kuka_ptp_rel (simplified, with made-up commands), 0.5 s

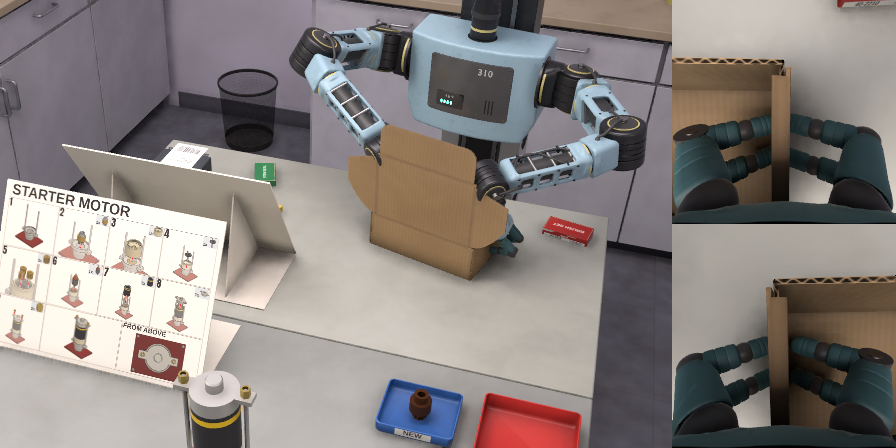R joints 109 18 -118 87 -50 79 154, 416 -47 12, -36 5 -93, 14 99 0, 13, tips 19 -15 109, 19 14 109, -19 14 109, -19 -14 109. L joints 95 37 -100 87 108 -100 -48, 446 181 16, -37 6 -93, 13 99 1, 3, tips 19 8 106, 19 -12 104, -19 -13 106, -19 9 102. Torso joints 601. Base. Camera 2008 496 1124, -76 -33 -56, -42 91 3

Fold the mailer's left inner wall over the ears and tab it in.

R: PTP_REL {A1 -0.23, A2 -0.53, A3 0.02, A4 -0.84, A5 0.10, A6 0.51, A7 -0.40}
R: GRIP(12.5)
R: SET_thumb({thumb_x 0.0, thumb_y 0.9, thumb_z 0.1})
L: PTP_REL {A1 -1.04, A2 -0.33, A3 0.01, A4 -0.72, A5 -0.72, A6 0.48, A7 -0.43}
L: GRIP(0.0)
